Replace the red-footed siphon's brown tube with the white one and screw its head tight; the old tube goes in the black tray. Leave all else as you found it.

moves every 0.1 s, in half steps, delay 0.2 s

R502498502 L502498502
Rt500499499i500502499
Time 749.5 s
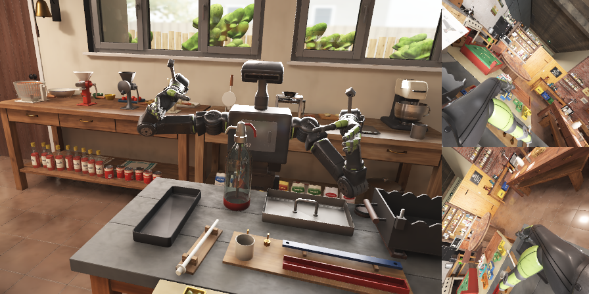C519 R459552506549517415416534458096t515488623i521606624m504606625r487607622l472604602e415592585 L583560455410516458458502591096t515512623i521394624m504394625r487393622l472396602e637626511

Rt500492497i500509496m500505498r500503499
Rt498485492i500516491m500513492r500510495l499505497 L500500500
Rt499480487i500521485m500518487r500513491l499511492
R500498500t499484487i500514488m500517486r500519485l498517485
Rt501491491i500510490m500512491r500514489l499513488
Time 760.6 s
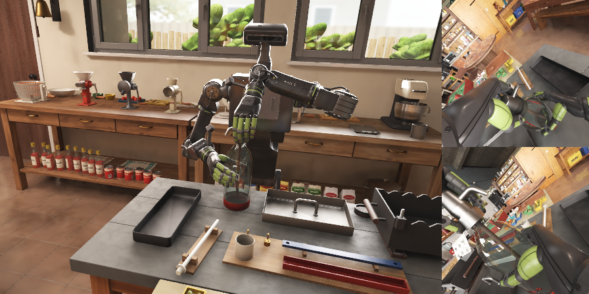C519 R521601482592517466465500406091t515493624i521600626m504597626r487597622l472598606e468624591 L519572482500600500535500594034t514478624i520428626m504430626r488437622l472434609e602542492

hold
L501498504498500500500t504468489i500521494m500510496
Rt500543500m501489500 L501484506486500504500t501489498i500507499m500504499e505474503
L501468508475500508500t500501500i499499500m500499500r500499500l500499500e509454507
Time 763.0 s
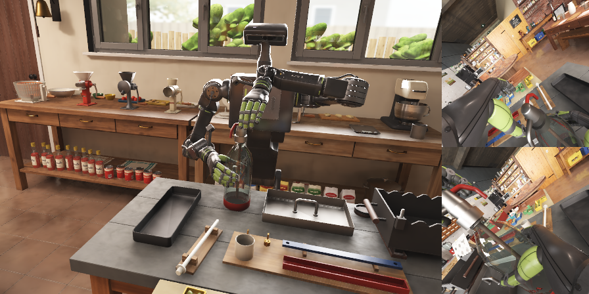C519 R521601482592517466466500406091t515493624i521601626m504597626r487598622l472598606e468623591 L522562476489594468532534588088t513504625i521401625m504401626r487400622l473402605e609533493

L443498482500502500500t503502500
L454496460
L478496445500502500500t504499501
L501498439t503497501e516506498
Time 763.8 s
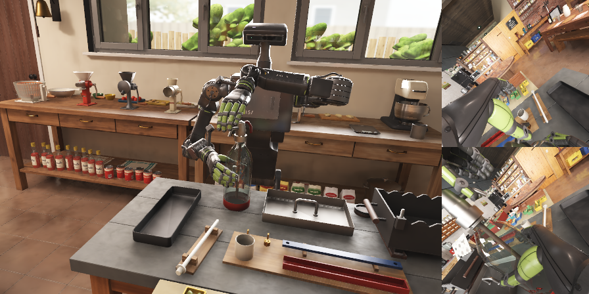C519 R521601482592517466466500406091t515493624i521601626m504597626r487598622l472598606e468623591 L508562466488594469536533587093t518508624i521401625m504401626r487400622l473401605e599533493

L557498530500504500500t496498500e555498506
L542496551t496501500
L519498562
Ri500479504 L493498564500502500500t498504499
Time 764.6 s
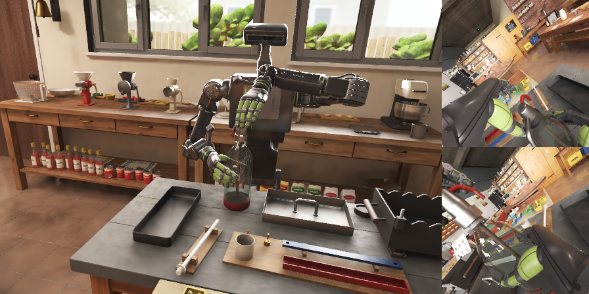C519 R521601482592517466466500406093t514492623i521603625m504596626r487597622l472598606e468623591 L520561477486594469538534586088t512504625i521401625m504401626r487400622l473401605e610532494

L449498469500502500500t504501500e462496501
R502498502500500502500 L467496450
L492496441500502502500t503498501
L516496439t502496501
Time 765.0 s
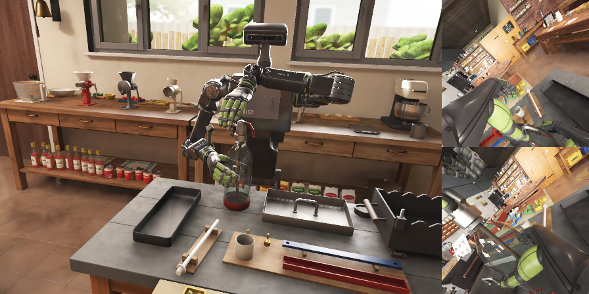C519 R521601482593517466466500406093t514492623i521603625m504596626r487597622l472598606e468623591 L507561477487594470540533585093t513509623i521401625m504401626r487400622l473401605e599531494

L540496452498502500500e542524494
L556496470498502500500t500495501e554522496
L564498495t498496501e563512501
L563498517500502500500e563504505
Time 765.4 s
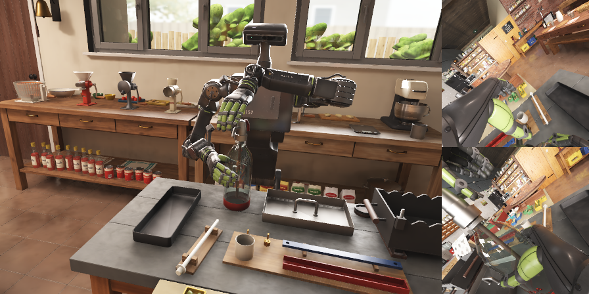C519 R521601482592517466466500406093t514492623i521603625m504596626r487597622l472598606e468623591 L509561465486594470541533585092t518507624i521401625m504401626r487400622l473401605e602534493

Rt501542501m499490500 L550496541500504500500t496500500e549496507
L530496558t496502499
L503498564500502500500t496503499
L479500564500504500500t498505499
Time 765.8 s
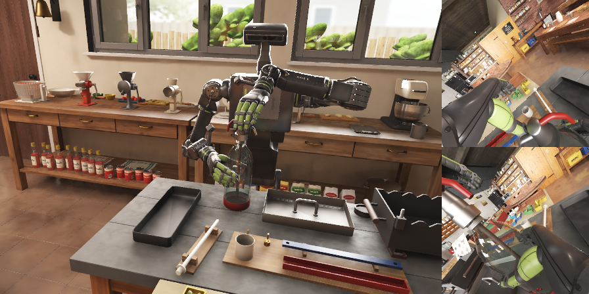C519 R521601482592518466466500406093t514491623i521603625m504596626r488597622l472598606e468623591 L521560467485594470542534584086t517502626i521401625m504401626r487400622l473401605e615535494

L456498549t500505499
L444498530
L440498502500502500500t502502499
L443498480t503501500
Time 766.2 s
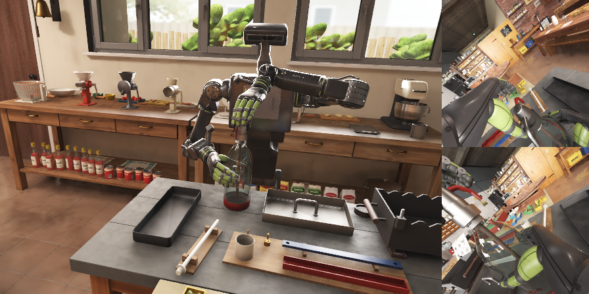C519 R521601482592517466466500406093t514491623i521603625m504596626r487597622l472598606e468623591 L517561479484594470544534583089t512505624i521401625m504401626r487400622l473401605e610534493

L458496458500502500500t504500500e470500500
L478496445500502500500t504498501e492504499
L506496441e514508498
L531498445500502502500t501497501e538508499
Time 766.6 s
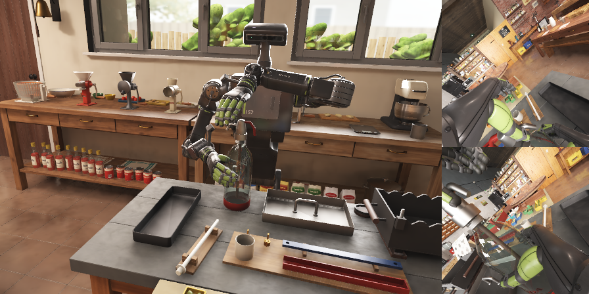C519 R521601482592517466466500406093t514491623i521603625m504596626r487597622l472598606e468623591 L505561475485594471546533583094t514510623i521401625m504401626r487400622l473401605e599534493

L551498462t500497501
L562496481498502500500
L562496509498504500500t499498500
L555496533
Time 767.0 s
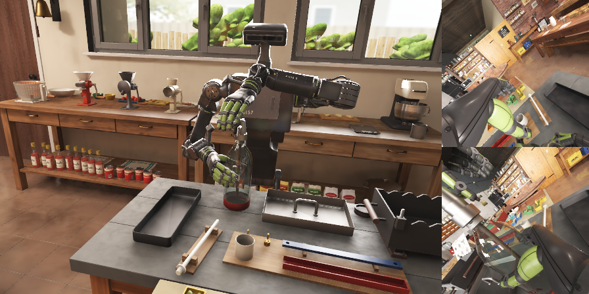C519 R521601482592517466466500406093t514491623i521603625m504596626r487597622l472598606e468623591 L510560464484594471546533582090t517506625i521401625m504401626r487400622l473401605e606535493

L540496551500502500500t498501499
L517498562
L491498562500502500500t498502499e484484500
L468498557t499502500e459484496
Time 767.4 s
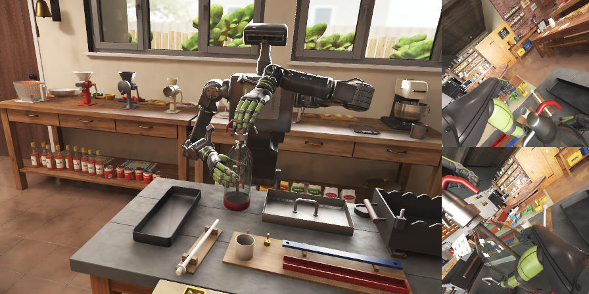C519 R521601482592517466466500406093t514491623i521603625m504596626r487597622l472598606e468623591 L521560469483594471548534581087t516503625i521401625m504401626r487400622l473401605e617536494

L449498538502502498500t500502500e443488494
L437498515502504500500e437490497
L440498490e445500498
L450496473t501500500e457504498
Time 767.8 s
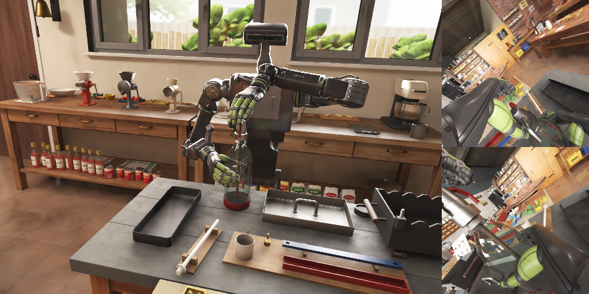C519 R521601482592517466466500406093t514491623i521603625m504596626r487597622l472598606e468623591 L515560480483594471549534580090t514506624i521401625m504401626r487400622l473401605e609533493

L473498478
L497498494t501499500
L529498520500502500500t501499501
L552502537504502497500
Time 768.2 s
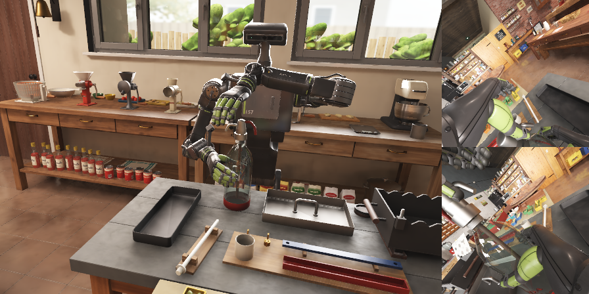C519 R521601482592517466466500406093t514491623i521603625m504596626r487597622l472598606e468623591 L504560476483594472550533580091t514507624i521401625m504401626r487400622l473401605e600533493

L562512528513500492500
L558524510522500485500t500499500
L540532500529500480500
L522534501532500481500
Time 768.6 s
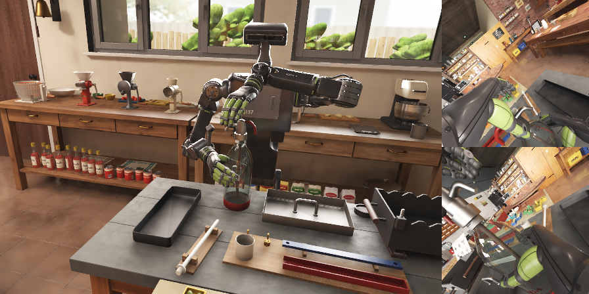C519 R521601482592517466465500406093t514491623i521603625m504596626r487597622l472598606e468623591 L513561481485596476552528581091t515506625i521401625m504401626r487400622l473401605e607534493

L508530501524500484500
L502520502516500488500
L503510504509500493500
hold
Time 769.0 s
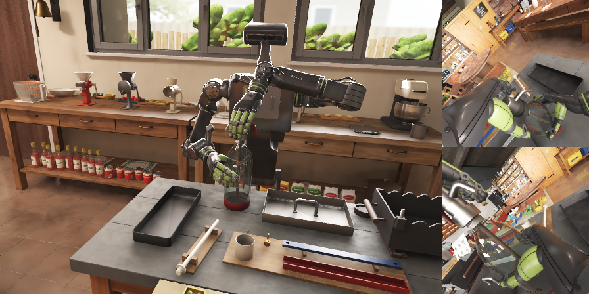C519 R521601482592517466466500406093t514491623i521603625m504596626r487597622l472598606e468623591 L519569482498600496554504584090t515505625i521401625m504401626r487400622l473401605e608536493

L502498502
hold
Lt500495500i500507501m500505500r500506500l500505502
Lt500489500i500513501m500511500r500512500l500511504
Rt501541502i499478504m501490501 Lt500490500i501512500m500511500r500512500l500512503
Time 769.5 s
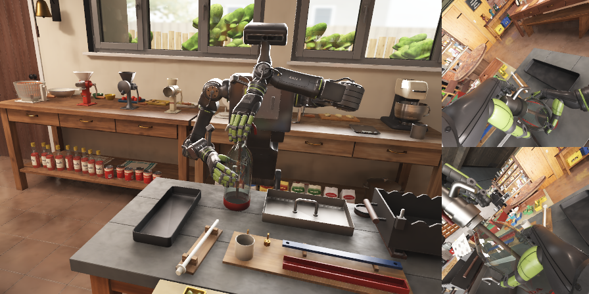C519 R521601482592517466466500406093t514491623i521603625m504596626r487597622l472598606e468623591 L519570482501600500554499584090t515506625i521401625m504401626r487400622l473401605e607536493

Lt500491500i501509500m500512500r500512500l499512501
Lt500491500i500510500m500512500r500512500l499506499
Lt500491500i500511500m500512500r500512500l499504498
Lt500491500i500511500m500513500r500512500l500507499
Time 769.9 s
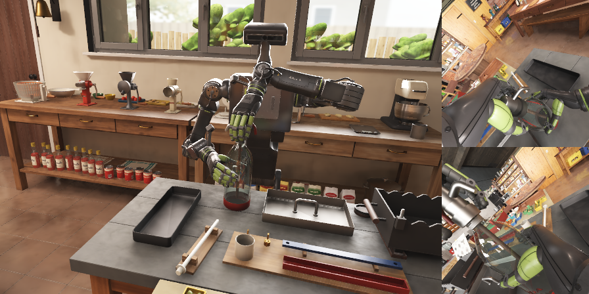C519 R521601482592517466465500406093t514491623i521603625m504596627r487596622l472598606e468623591 L519570482501600500554499584065t515494625i521415626m504414626r487414622l473418611e607536493

Lt500490500i500513500m500513500r500512500l500511500
Lt500490500i500507500m500508500r500507500l500510500
Lt500499499i500503499m500501499r500506500
Lt501483496i499510497m501504497
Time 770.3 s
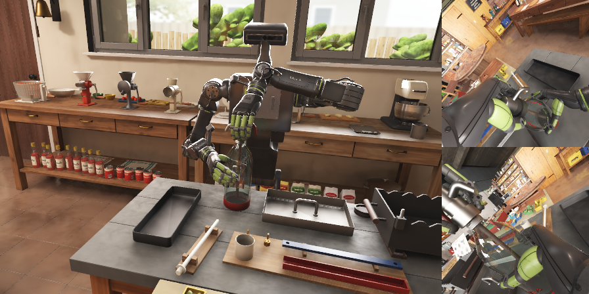C519 R521601482592518466466500406093t514490623i521602625m504595627r487596622l472598606e468623591 L519570482501600500554499584039t515483625i521428626m504430626r487430622l472428609e607536493

Lt503466489i499519494m501509496
Lt504456483i499525491m501513495
L502490502
L502480502t504457483i498528491m500516495r500502500l500503500
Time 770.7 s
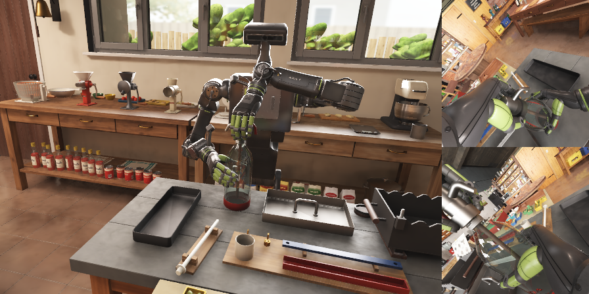C519 R521601482592518466466500406093t514490623i521602625m504595627r487596622l472598606e468623591 L519570482501600500554499584036t515481624i521429626m504430625r487436622l472434609e607536493

L502468502
L502460502e497476505
L500458502e501470506
L502462502e499478504
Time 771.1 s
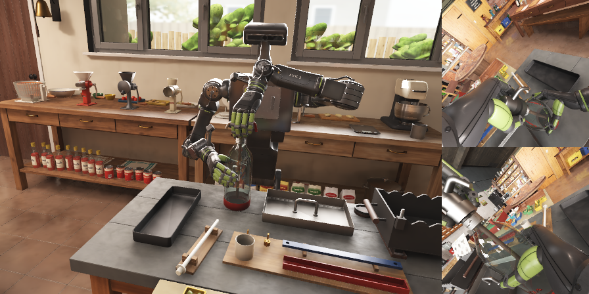C519 R521601482592518466466500406093t514490623i521602625m504595627r487596622l472598606e468623591 L519567482501600500554499584035t515479624i520429626m503430626r487438622l472436609e607535493

L502476502
hold
Ri500479504m499491500
hold
